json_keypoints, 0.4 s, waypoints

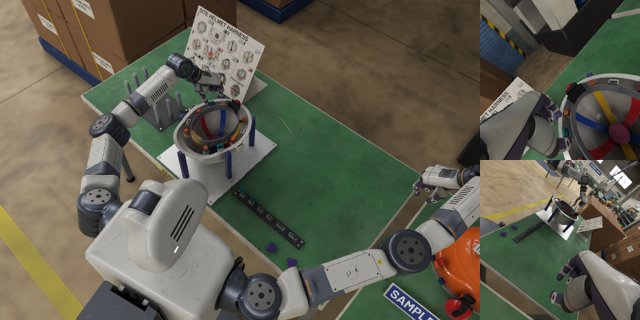R 600 -499 1093, 0 0 -100, 17 99 0, 11, tips 15 28 125, 16 65 125, 6 44 74, -10 41 66, -22 39 59. L 712 295 999, -1 1 -100, -85 53 1, 23, tips 15 -20 124, 15 -74 126, 6 -43 74, -10 -40 66, -21 -39 60. Base. Camera -155 -296 2113, 49 27 -83, 48 -88 0
{"right": {"points": [600.1, -499.6, 1212.9, 597.0, -514.8, 1092.9, 602.2, -484.2, 1092.9], "thumb": [15.4, 28.5, 124.9], "index": [15.5, 65.3, 125.0], "middle": [6.1, 43.7, 74.3], "ring": [-9.9, 40.6, 66.1], "little": [-21.7, 38.8, 59.4]}, "left": {"points": [713.6, 294.8, 1119.4, 693.9, 307.0, 999.7, 730.6, 283.8, 999.2], "thumb": [15.1, -20.2, 124.2], "index": [15.2, -74.0, 125.5], "middle": [6.0, -43.2, 73.8], "ring": [-9.6, -40.0, 65.7], "little": [-21.1, -39.2, 59.6]}, "base": [0.0, 0.0, 0.000]}

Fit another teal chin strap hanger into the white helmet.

{"right": {"points": [600.0, -499.7, 1212.9, 596.9, -515.1, 1092.9, 602.2, -484.0, 1092.9], "thumb": [15.4, 28.4, 124.9], "index": [15.4, 65.8, 125.2], "middle": [6.0, 43.6, 74.3], "ring": [-9.9, 40.7, 65.8], "little": [-21.5, 38.8, 59.3]}, "left": {"points": [632.4, 198.7, 1120.8, 610.0, 200.1, 1000.9, 653.3, 197.8, 1000.6], "thumb": [15.3, -20.3, 124.2], "index": [15.1, -74.3, 125.5], "middle": [5.8, -43.6, 73.3], "ring": [-9.6, -40.4, 65.4], "little": [-21.2, -39.3, 59.4]}, "base": [0.0, -0.1, 0.000]}
